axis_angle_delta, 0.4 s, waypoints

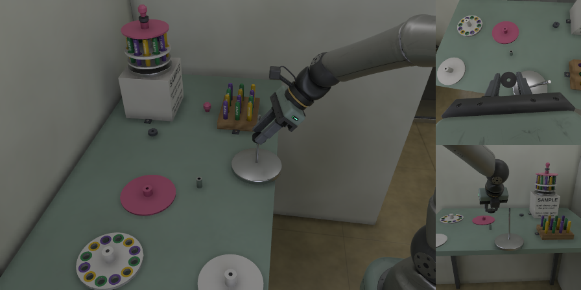R 404 -288 188, 63 14 -77, 21 -98 0, 35. Base. Camera 378 486 767, 13 -77 -62, -99 -15 -2

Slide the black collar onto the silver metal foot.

position: 1.4 -8.0 4.1; rotation: 0.01 0.00 -1.00 14.5; gripper: 2.5
base: 0.0 0.0 0.0
